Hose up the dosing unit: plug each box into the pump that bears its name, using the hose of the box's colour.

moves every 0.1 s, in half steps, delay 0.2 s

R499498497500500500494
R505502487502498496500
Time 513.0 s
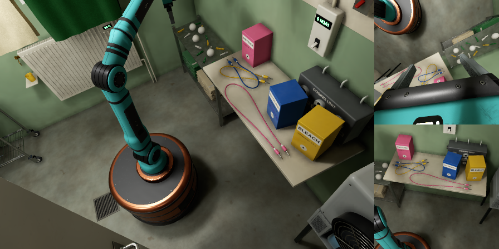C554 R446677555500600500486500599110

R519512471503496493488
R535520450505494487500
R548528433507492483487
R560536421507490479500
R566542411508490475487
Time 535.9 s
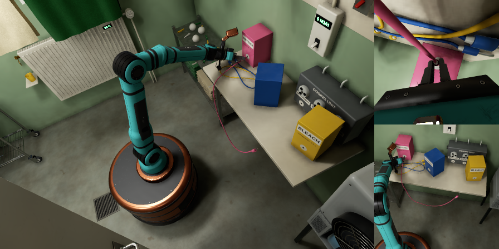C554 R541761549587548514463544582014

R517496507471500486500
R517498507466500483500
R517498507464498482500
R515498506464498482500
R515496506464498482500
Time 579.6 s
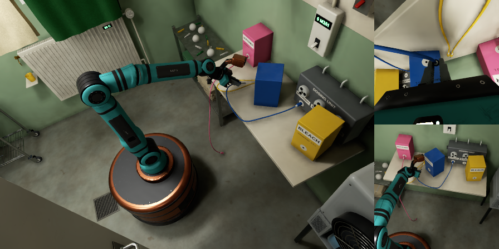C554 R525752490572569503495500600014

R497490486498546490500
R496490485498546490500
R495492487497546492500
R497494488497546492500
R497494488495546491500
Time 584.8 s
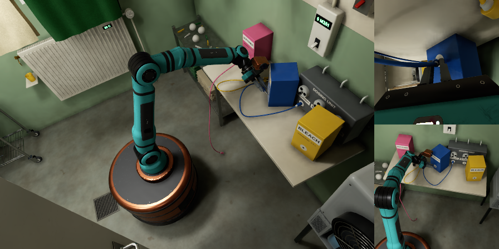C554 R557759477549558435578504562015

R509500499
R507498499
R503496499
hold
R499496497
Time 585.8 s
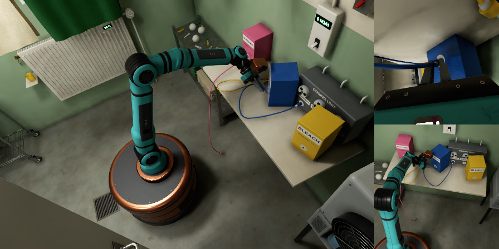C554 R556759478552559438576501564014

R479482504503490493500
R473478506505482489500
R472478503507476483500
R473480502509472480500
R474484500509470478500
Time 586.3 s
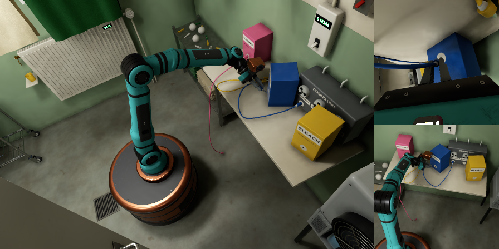C554 R554757478558557442573497569014

R477488497510468476500
R480492496510466476500
R483494493510464476500
R485496494510466476500
R486498492510466476500
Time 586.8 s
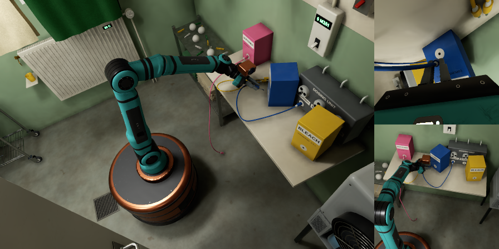C554 R549754479578549461553481582014

R488498493511468479500
R491500492511470479500
R492500492508472482500
R494502493507476483500
R493500495505482487500
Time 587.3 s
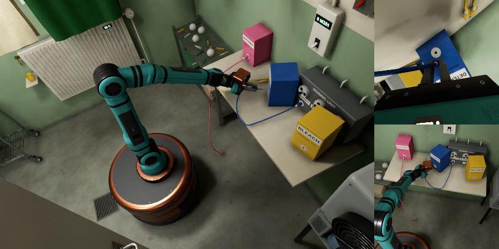C554 R546754477592536486527467590014

R495500496
hold
hold
hold
hold
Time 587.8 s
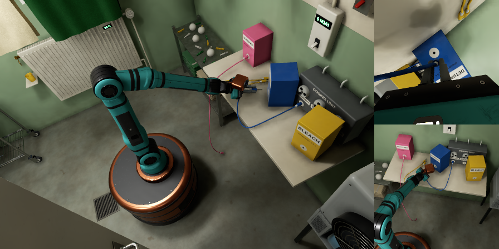C554 R546755476596528498513462592014

hold
hold
R497496501
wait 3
R511516500490502502500
R522532500481504505500
R530536500481504505500
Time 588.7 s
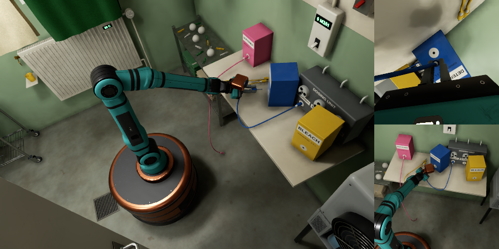C554 R545755476596528498513462591014

R532522496486504503500
R527508494
R522502494497502501500
R519500495
R519498495502500501500
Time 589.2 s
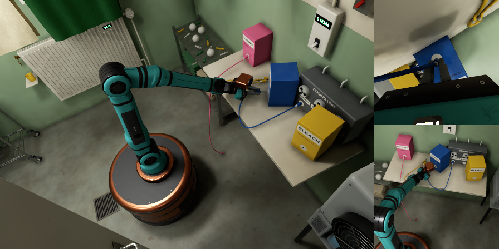C554 R551760476595530493516472595014

R519496495514500497500
R519498495521500496500
R519498497510500498500
R514498497486500503500
R514498497469500506500
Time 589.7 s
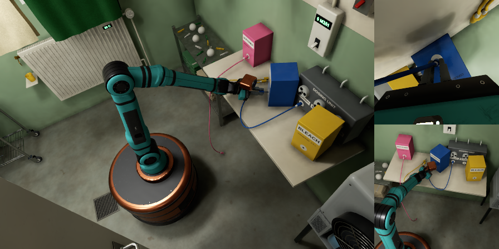C554 R556760475595530494516467593014

R516498498467500506500
R516498498488498502500
R517498496512498497500
R519498495531498494500
R519498495534500493500
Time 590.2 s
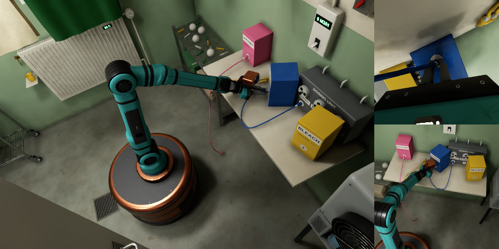C554 R558760475594532489517480597014

R517498496512502497500
R514498497487500501500
R516498498468500504500
R516498498467500506500
R516498498488500502500
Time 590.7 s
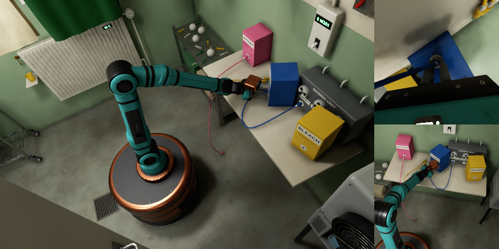C554 R561760475595531494516468593014

R514498497510500496500
R504498500518500494500
R494498499
R491498501
hold
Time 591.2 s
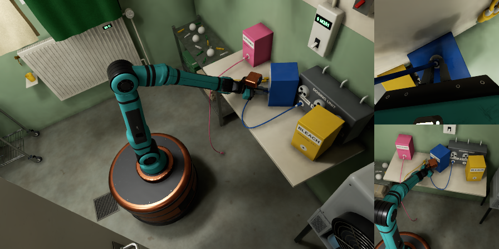C554 R561760475595531492516475595014

hold
R489496500
R485494500
R478494501
R472494503
R473494506
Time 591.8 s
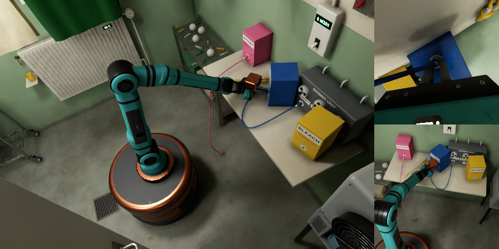C554 R561760475595531492517473595014

R476494505
R484496502
R491498501
hold
hold
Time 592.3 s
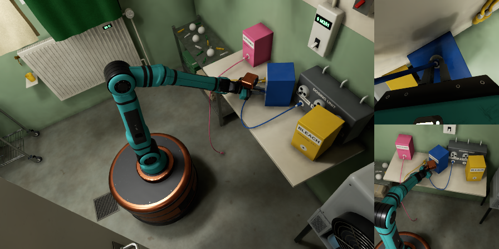C554 R557760475595531492517473595014

R496498500500500500519
hold
hold
hold
R496496498
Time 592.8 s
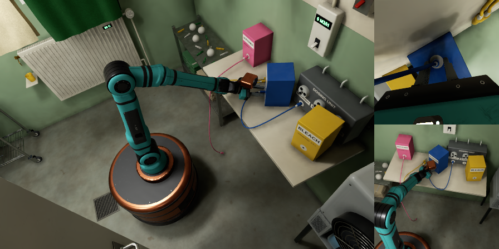C554 R556760476595531492517473595033

R483482499
R468468497499500502496
R460458487493498510500
R461458470488498519491
R471470457482496527500
R481478448480494531493
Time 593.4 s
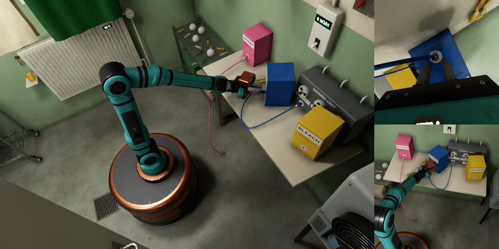C554 R552756475594532492517474595029

R489486445482492532500
R490488441486490529500
R493488440486490527492
R495488439488488523500
R500490439491486522500
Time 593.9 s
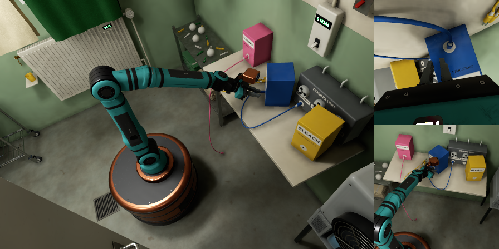C554 R548752464586551491516491598017

R503490436493484521500
R506490435494482519500
R509490434496482514500
R512492436498480510503
R513494434499478508503
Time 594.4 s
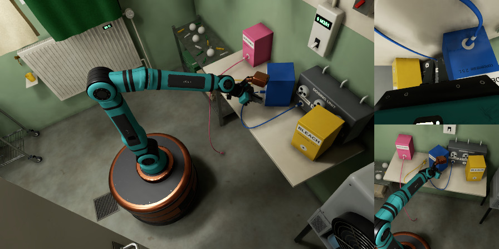C554 R549750450577564495507500600009

R516494433500476504495
R517492434502476501500
R517494434503476499500
R518496432504474495500
R520498432504474491500
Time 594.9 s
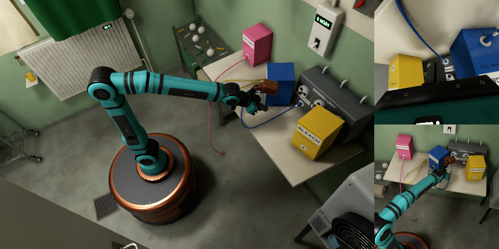C554 R552749436573568507490500600003

R521498431505472487500
R522498429508472482500
R523500425512468477500
R523502425514468473500
R522502429513470469500
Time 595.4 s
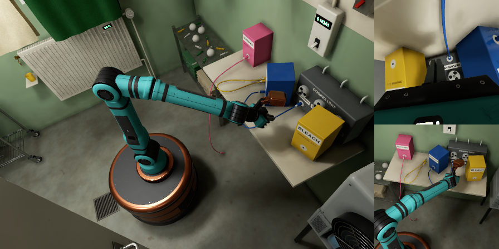C554 R557749421574563525470498595003

R519502434514474467500
R518504438515476465500
R515504445514478467500
R511504453513482471500
R507502468509486478500
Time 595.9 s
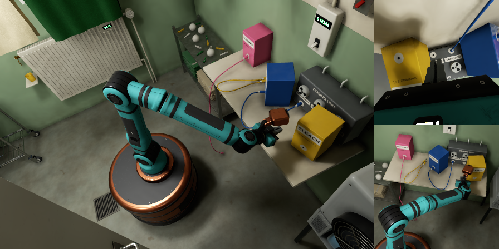C554 R562751405578542547450497586003

R503500482506492485500
R501500494
hold
R498498499
hold
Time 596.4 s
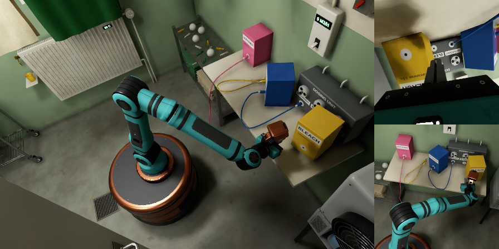C554 R564752398578526557441500581003

hold
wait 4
R498496504
hold
hold
hold
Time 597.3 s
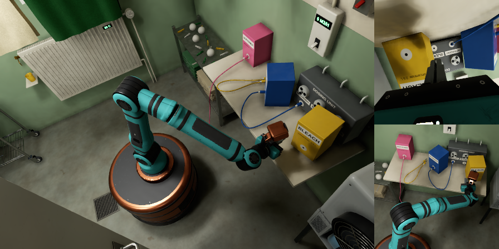C554 R564752398578526557441500581003

R509498510
R524498521
R539498532
R550498541
R557498546499500497500
R560496547
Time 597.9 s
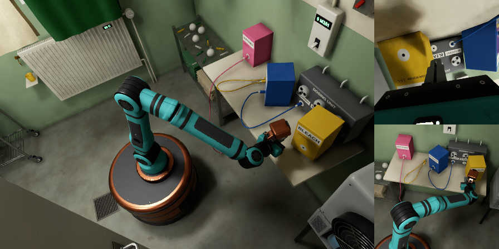C554 R567752401578526557441500581003

R555496545
R550496541501502498500
R540496533
R533498525500504500500
R532496503500514500500
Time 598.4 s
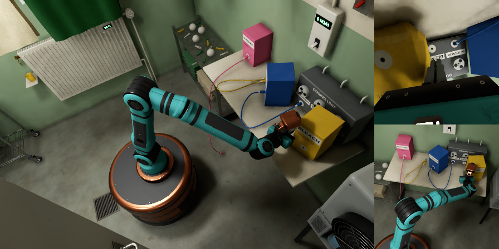C554 R580752410578526557441501581003

R530496480500526500500
R533496464501534498500
R535496458500536500500
R539498456500530500500
R533498460500522500500
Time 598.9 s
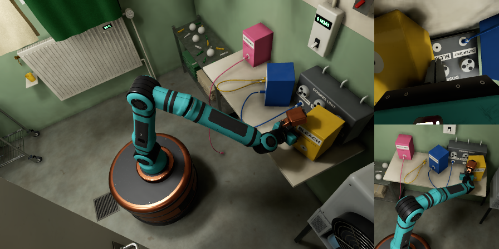C554 R587752410585526547452500588002

R506496470
R480496481
R457496484
R440496483
R429496483
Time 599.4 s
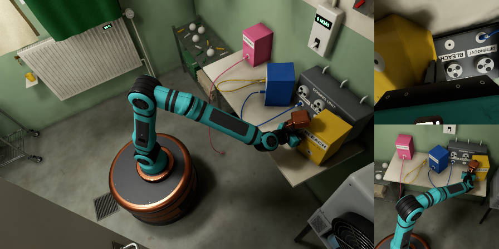C554 R592752404590526534464500593002

R425496483
R425498481
R432496482
R443498486
R455498489
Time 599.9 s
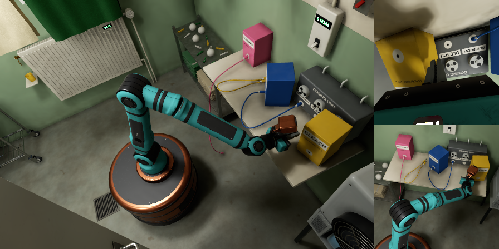C554 R577752399591525533466500594003

R470498494
R482498497
R489496500
hold
hold
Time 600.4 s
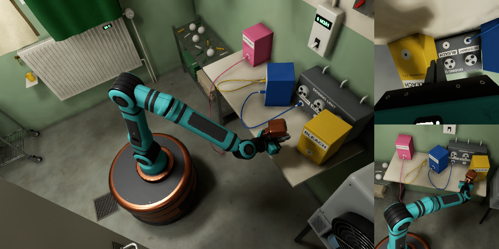C554 R568752397591525533465500594003

hold
hold
R487496521497502507505
R473494543495504517509
R458490567491506527500
R450488581490508533508
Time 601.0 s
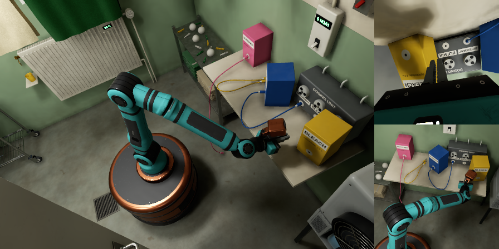C554 R567752398590528533466500594012

R446488586490508535500
R446486586490510535500
R448488586488510532505
R452488588491510527500
R453490591492510523500
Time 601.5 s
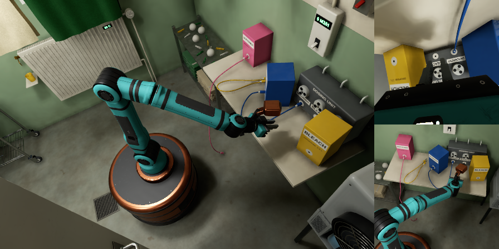C554 R557750416582551525472499596025

R456492594496512520500
R456492599497514516500
R459494602497514512500
R462496604499514508500
R466498605499514506500
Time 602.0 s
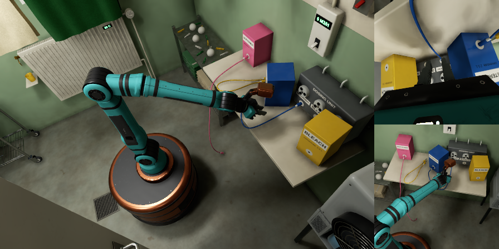C554 R547749437575565515481500598025

R472500607500516504500
R474502611499516502500
R485504617500516500500
R498510623500516496500
R516516624501516492500
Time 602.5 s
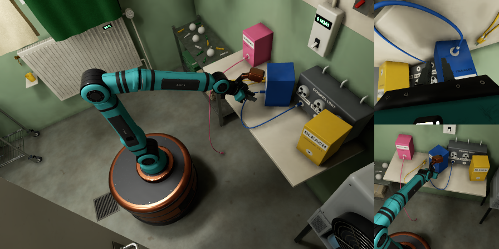C554 R540749460573568506492501600025

R530522624500514489500
R539522619501514487500
R542522611502512486500
R541520598502512486500
R537518586501510487500
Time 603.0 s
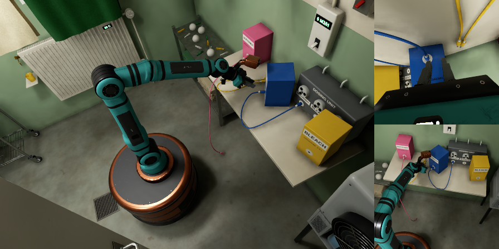C554 R545754487577563497504501600025

R529514569500508489500
R522510555
R513506536500504496500
R508502521
R504500510
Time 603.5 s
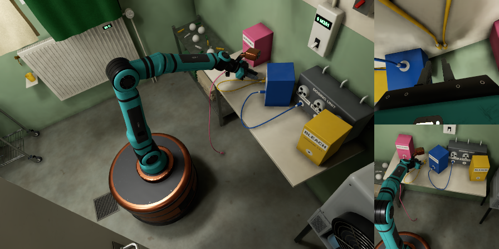C554 R552758504582557492510500599025

R501498503501500498500
hold
hold
hold
hold
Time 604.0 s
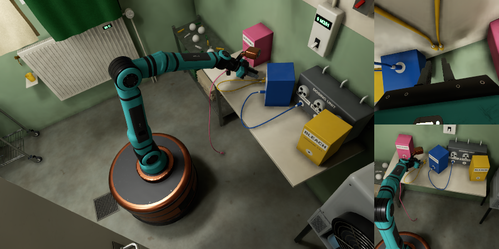C554 R553758506582556491511500599025

hold
R498498495
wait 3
R497498497
R492512492501498503500
R488528488502498505500
R485542485501498507500
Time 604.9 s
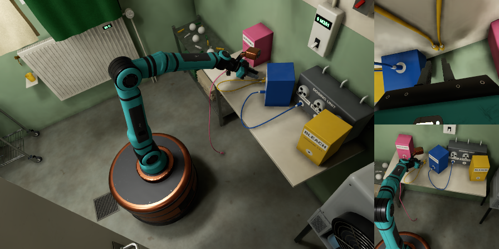C554 R553758506582556491511500599025

R485548485501500507500
R489546489
R496538494501500503506
R510524498
R522514500500500500500
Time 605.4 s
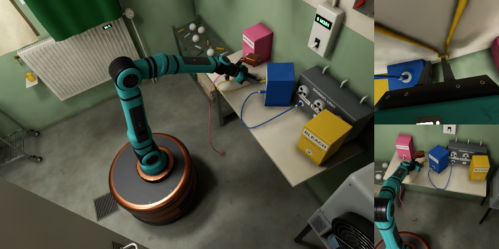C554 R551767503580559492510500599025

R533504503499500497500
R539500506500500496500
R540496504501500494500
R538498503501500494500
R532500503
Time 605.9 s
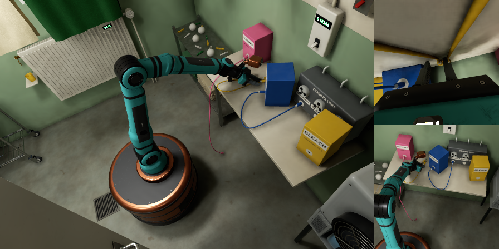C554 R556771504580559492510500600031

R523502501500500496500
R513502499499500497500
R505500498
R503500499500500500469
R503500499
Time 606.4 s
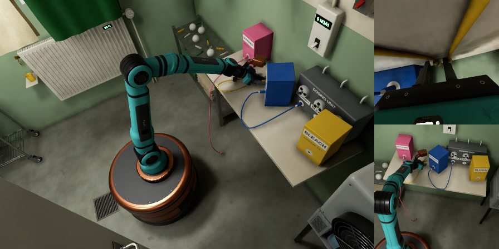C554 R562771505582556492510500599031

hold
hold
hold
hold
R496476494
R493450491
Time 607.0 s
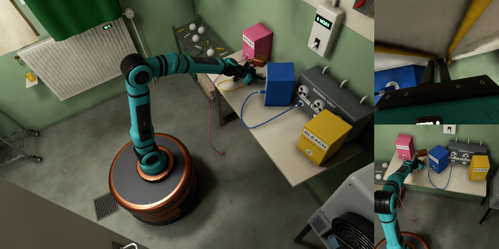C554 R563771505582556492510500599014

R489418491500498500500
R482402490
R477388492500496500500
R470380494
R465374496500496500500
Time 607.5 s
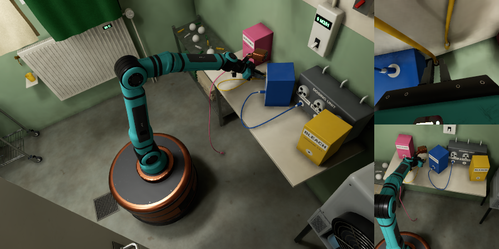C554 R561758504582556492509500600014

R460372498499496502500
R455374503499494502500
R452374506497492501500
R447376506497492501500
R445376507499492502500
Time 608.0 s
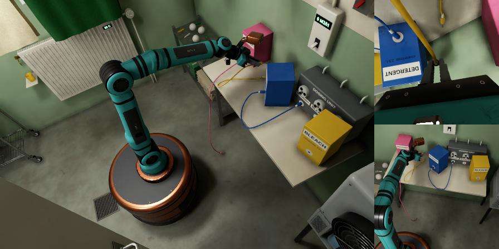C554 R553731504582557495506501600014

R442378508498492504500
R441380512498492504500
R438382513497492503500
R436382512497492501500
R434384513497490503500
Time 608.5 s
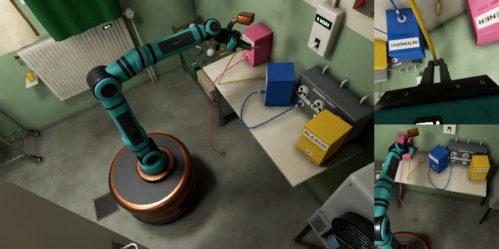C554 R541705506581559499499503600014

R433384515497490503500
R433384515497490503500
R431386514497492503500
R429386513497492503500
R427386512497492503500
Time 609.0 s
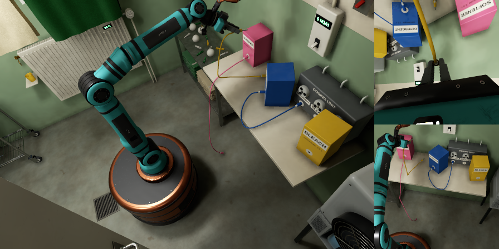C554 R527680509580560503492506600014

R429386509497492503500
R434390502495494502500
R453408478490500502500
R480436450488506502500
R516486426489510500500
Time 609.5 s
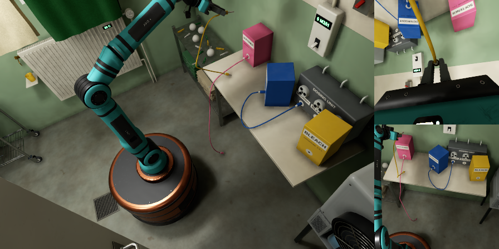C554 R512656511578562505487509599014

R546532417490512498500
R564564416493510497500
R569576419493508495500
R567580420495506496500
R562576426495504496500
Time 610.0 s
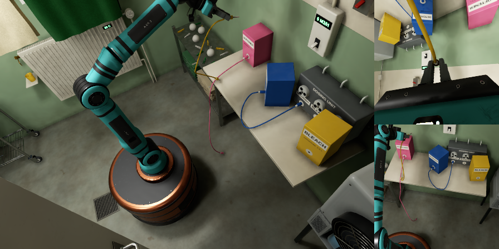C554 R519658496578562495493516598014

R544554449
hold
R503506493
hold
hold
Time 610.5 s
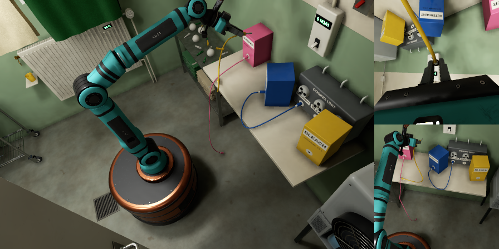C554 R529670485580560492496519598014

hold
hold
R520526474498498499500
R544556447496498498500
R561578428497496497500
